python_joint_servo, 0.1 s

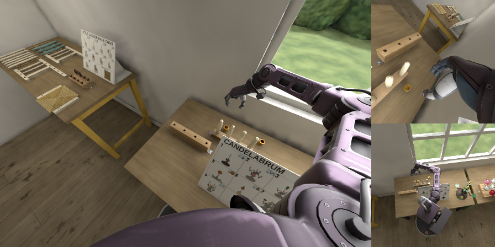R joints 77 64 -89 76 110 -57 -47, 514 -335 215, -10 -8 -99, 62 77 -12, 46, tips 12 10 104, 20 68 105, 5 69 105, -8 34 56, -18 32 50. Torso joints 788. Base. Camera 121 -17 698, 56 -11 -82, -19 -98 0
arm.servo_j([1.336, 1.119, -1.555, 1.327, 1.922, -0.991, -0.829])
arm.gripper.move(0.046)
arm.move_thumb(0.012, 0.010, 0.104)
arm.move_index(0.020, 0.068, 0.105)
arm.move_middle(0.005, 0.069, 0.105)
arm.move_ring(-0.008, 0.034, 0.056)
arm.move_little(-0.018, 0.032, 0.050)
torso.move(0.788)
base.move(0.000, 0.000, 0.000)

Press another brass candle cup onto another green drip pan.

arm.servo_j([1.213, 0.999, -1.557, 1.149, 1.954, -1.016, -1.000])
arm.move_thumb(0.013, 0.010, 0.104)
arm.move_little(-0.018, 0.032, 0.049)
